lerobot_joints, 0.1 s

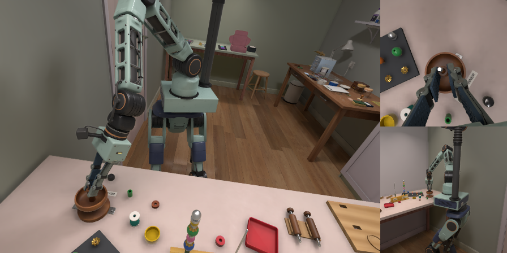R joints 60 43 37 110 -86 34 -82, 495 -356 882, 25 -41 -88, -86 -51 -1, 18. Torso joints 358. Base. Camera 915 -210 1389, -80 24 -55, 21 97 13
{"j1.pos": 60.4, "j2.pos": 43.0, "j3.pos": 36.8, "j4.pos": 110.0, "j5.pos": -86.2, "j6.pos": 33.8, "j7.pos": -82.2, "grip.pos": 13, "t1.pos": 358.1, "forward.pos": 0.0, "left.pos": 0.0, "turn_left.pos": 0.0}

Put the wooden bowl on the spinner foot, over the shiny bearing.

{"j1.pos": 60.4, "j2.pos": 42.9, "j3.pos": 36.8, "j4.pos": 110.0, "j5.pos": -86.2, "j6.pos": 33.8, "j7.pos": -82.2, "grip.pos": 27, "t1.pos": 358.0, "forward.pos": 0.0, "left.pos": 0.0, "turn_left.pos": 0.0}
